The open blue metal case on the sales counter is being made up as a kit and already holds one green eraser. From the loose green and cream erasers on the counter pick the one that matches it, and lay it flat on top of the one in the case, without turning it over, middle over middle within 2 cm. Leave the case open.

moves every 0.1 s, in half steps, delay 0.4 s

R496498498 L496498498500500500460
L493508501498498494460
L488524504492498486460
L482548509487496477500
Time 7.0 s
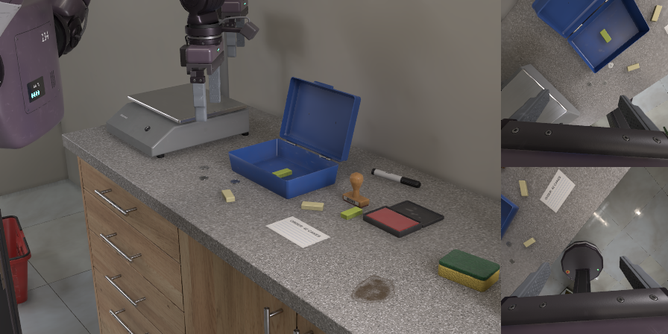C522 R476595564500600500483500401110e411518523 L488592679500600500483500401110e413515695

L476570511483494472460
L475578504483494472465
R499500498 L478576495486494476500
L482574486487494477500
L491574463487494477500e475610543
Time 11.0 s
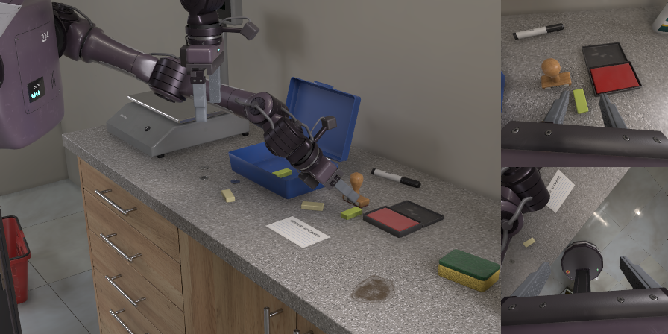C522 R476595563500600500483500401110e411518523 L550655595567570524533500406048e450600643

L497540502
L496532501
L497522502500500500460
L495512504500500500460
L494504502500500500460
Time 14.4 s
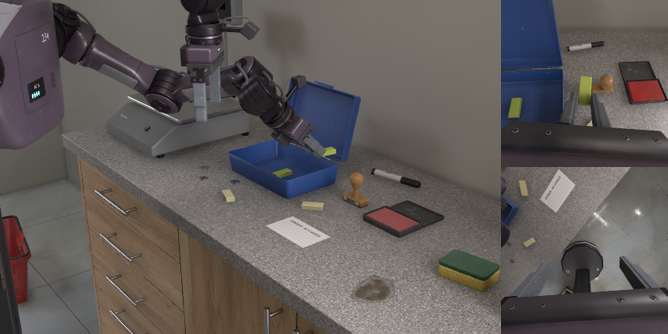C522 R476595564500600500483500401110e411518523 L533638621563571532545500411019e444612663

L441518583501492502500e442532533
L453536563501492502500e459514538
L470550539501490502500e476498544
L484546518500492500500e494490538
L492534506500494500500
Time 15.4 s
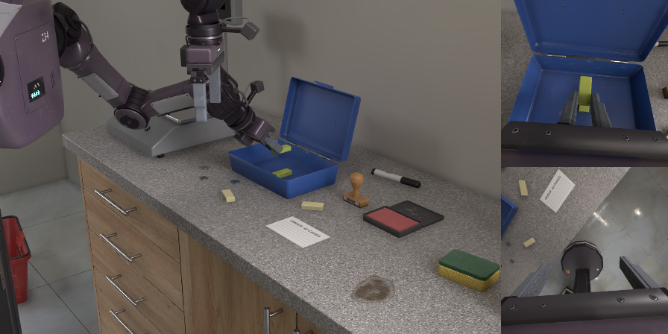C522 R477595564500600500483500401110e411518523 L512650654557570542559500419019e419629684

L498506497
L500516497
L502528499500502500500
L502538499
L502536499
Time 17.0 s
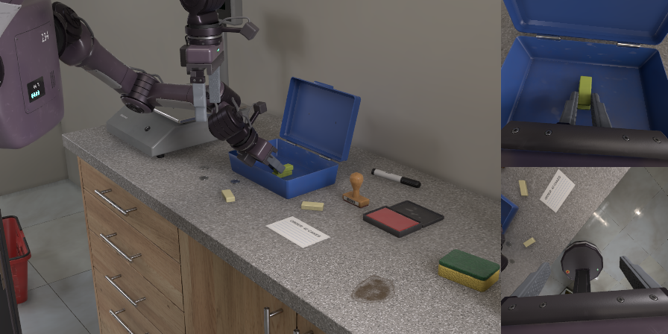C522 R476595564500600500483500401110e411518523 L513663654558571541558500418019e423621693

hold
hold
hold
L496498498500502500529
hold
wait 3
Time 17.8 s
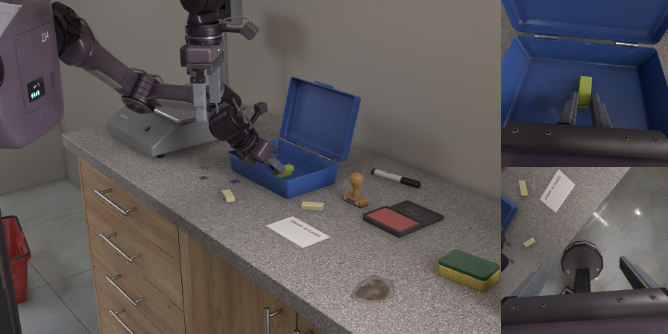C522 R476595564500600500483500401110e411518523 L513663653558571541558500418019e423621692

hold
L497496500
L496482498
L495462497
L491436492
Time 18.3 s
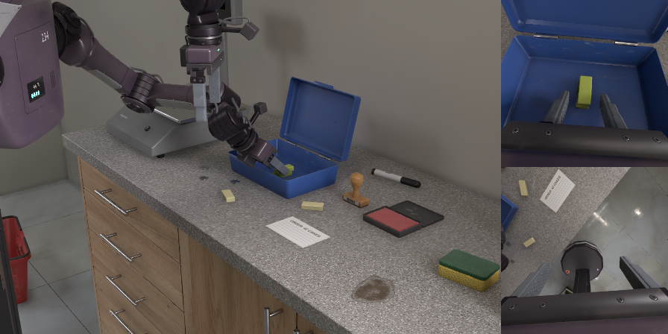C522 R476595564500600500483500401110e411518523 L513663653558571541557500418048e423621692

L486414488
L480406485e487548416
L475406484e492538409
L476424486e498522430
L481448489502498499500e504510456
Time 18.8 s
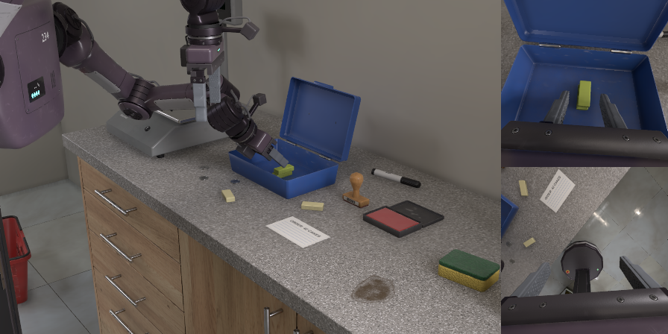C522 R476595564500600500483500401110e411518523 L513655653558571540557500418048e421626688

L489472493
L496488498
hold
hold
hold
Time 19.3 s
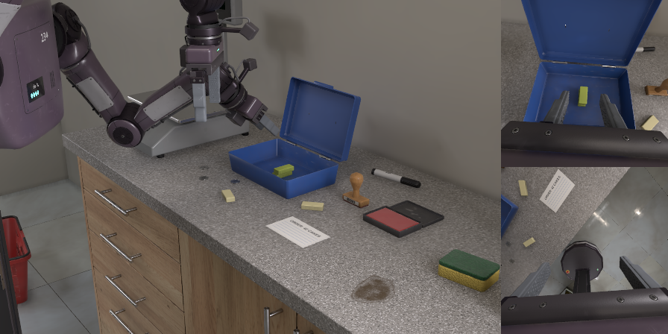C522 R476595563500600500483500401110e411518523 L507634649558571541557500418048e417636668

hold
hold
hold
hold
hold
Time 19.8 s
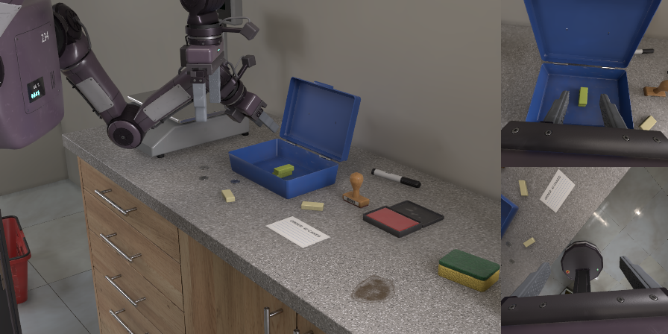C522 R476595564500600500483500401110e411518523 L507633649558571541558500418048e417636667

hold
hold
hold
hold
hold
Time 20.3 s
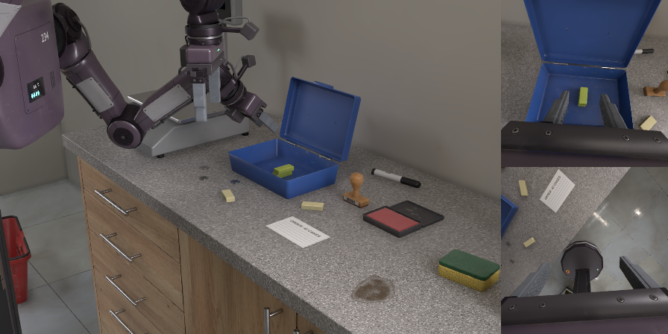C522 R476595564500600500483500401110e411518523 L507633649558571541558500418048e417636667

done
